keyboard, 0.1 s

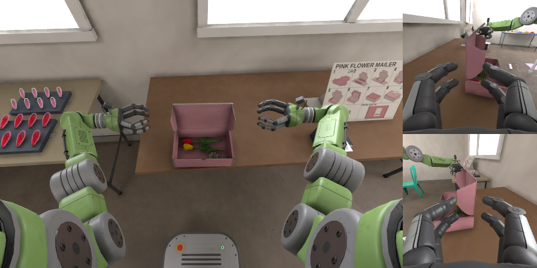R 241 531 464, -97 17 17, 17 -4 99, 46, tips 18 -31 147, 18 31 147, -18 31 147, -18 -31 147. L -227 550 461, 97 16 21, 22 -2 -98, 46, tips 19 31 146, 18 -31 146, -18 -31 146, -18 31 147. Base. Head 0 55. Camera 1505, 0 82 57, 100 0 0

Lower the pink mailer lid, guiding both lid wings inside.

R> f1
